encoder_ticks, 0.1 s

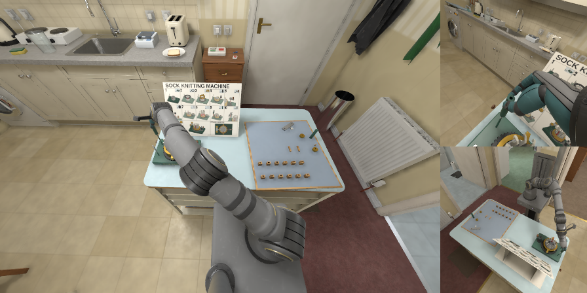R joints -69 53 -42 62 50 31 14, 501 498 190, -7 44 -90, 97 25 5, 4, tips 14 27 104, 13 49 105, 5 38 53. Torso joints 535. Base. Camera 13 162 698, 58 1 -81, 2 -100 0
1266,2648,1574,2754,2619,2404,2212,4,14,27,104,13,49,105,5,38,53,535,0,0,2048

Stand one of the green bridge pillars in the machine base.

1266,2649,1578,2758,2622,2397,2208,0,16,42,99,16,34,99,5,38,53,535,0,0,2048
